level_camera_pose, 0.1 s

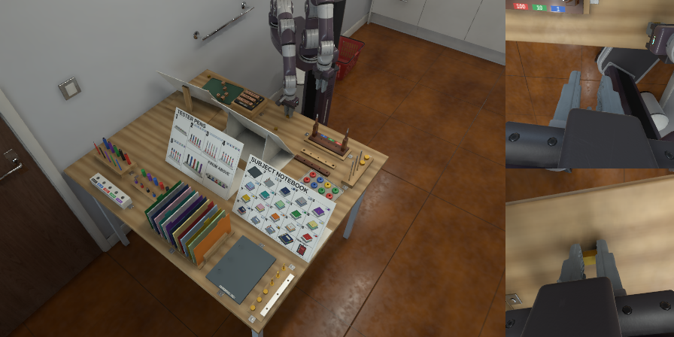R 163 1397 1551, 1 100 0, 80 -1 -60, 18. L 307 1151 1466, 1 100 0, -70 1 72, 23. Base. Camera 1420, -2 77 64, 100 3 0
R541849638501600500580499440018 L577788616501600500430501572023 B500500500

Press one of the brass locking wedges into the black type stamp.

R541848638501600500580499440011
